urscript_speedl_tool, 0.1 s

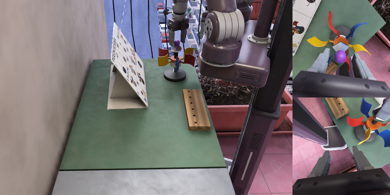R 320 577 1276, -16 85 -51, -95 0 31, 58. L 152 575 1219, 0 100 0, 87 0 50, 60. Base. Camera 781, -1 61 79, 100 1 0

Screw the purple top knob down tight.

speedl(in_tool([0.003, 0.001, 0.001, 0.00, 0.00, 0.00]), a=5) # right
rq_move(97) # right
speedl(in_tool([-0.005, 0.000, -0.062, 0.00, 0.00, 0.00]), a=5) # left
rq_move(92) # left
set_base([0.000, 0.000, 0.00])
